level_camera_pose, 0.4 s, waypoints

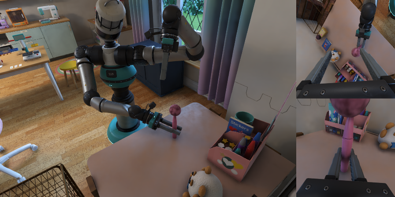R 93 592 543, 89 25 -38, -39 -2 -92, 19. L 33 323 585, -20 88 -43, 10 46 88, 80. Camera 645, -5 59 81, 100 8 0
R523648386589525462461498408019 L508581396480588457510546588080

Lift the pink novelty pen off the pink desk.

R519633386588526461460498408010
